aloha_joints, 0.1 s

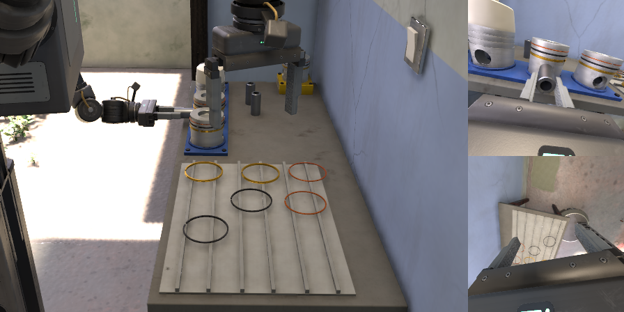R joints 149 52 -137 120 -77 30 -138, 411 -403 411, 0 0 -100, -97 -26 0, 110. L joints -17 53 -53 80 64 23 -118, 364 475 33, 99 -17 0, -17 -99 -1, 33. Torso joints 830. Base. Camera 258 -1056 700, 17 86 -47, 98 -18 2
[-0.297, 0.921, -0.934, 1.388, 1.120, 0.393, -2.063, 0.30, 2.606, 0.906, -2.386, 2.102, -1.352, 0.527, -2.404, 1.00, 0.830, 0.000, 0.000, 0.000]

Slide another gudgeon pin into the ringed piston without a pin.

[-0.256, 0.921, -0.938, 1.387, 1.080, 0.383, -2.070, 0.16, 2.606, 0.906, -2.386, 2.102, -1.352, 0.527, -2.404, 1.00, 0.829, 0.000, 0.000, -0.001]
